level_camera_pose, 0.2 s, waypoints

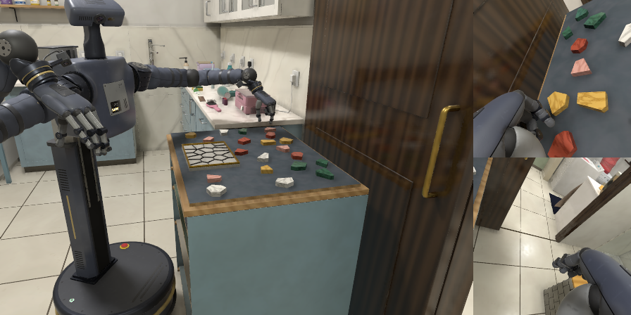R -331 236 680, 0 100 0, 96 0 -27, 96, tips 15 -12 123, 21 106 124, 4 106 125, -13 107 122, -28 104 102. L 138 395 1517, 1 100 -1, -79 2 61, 28, tips 15 -17 124, 15 -77 125, 6 -43 75, -10 -40 66, -22 -39 60. Base. Camera 1334, 0 36 93, 100 -1 0
R417559420500600500596500473096t500500500i500500500m500500500r500500500l500500500 L534599629501600499421502561028t500500500i500500500m500500500r500500500l500500500 B500500500

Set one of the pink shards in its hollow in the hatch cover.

L538603642501600499423502564028r500500501
